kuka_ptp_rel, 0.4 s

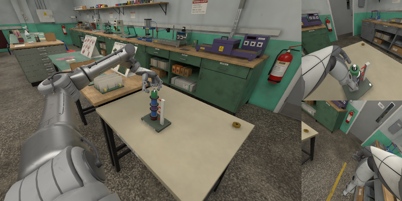R joints 71 77 -28 103 -101 96 -142, 577 -310 1108, 0 0 -100, 100 0 0, 104, tips 9 -10 133, 25 112 135, 7 113 135, -11 113 131. L joints 20 88 -4 84 123 -74 -4, 557 553 962, -14 -51 -85, -97 26 0, 29, tips 15 -20 123, 16 -82 124, 7 -47 78, -11 -43 70. Torso joints 589. Base. Head 49 32. Camera 113 68 1310, 56 64 -53, 75 -66 0

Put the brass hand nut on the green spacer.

R: PTP_REL {A1 -0.04, A2 0.05, A3 0.03, A4 -0.01, A5 0.03, A6 -0.03, A7 -0.03}
L: PTP_REL {A1 20.75, A2 -8.48, A3 -8.06, A4 -16.87, A5 -9.34, A6 -11.10, A7 -2.37}
L: GRIP(52.0)
L: SET_thumb({thumb_x -2.4, thumb_y 13.7, thumb_z 8.7})
L: SET_index({index_x 0.7, index_y -13.3, index_z 9.4})
L: SET_middle({middle_x 0.0, middle_y 0.2, middle_z 2.2})
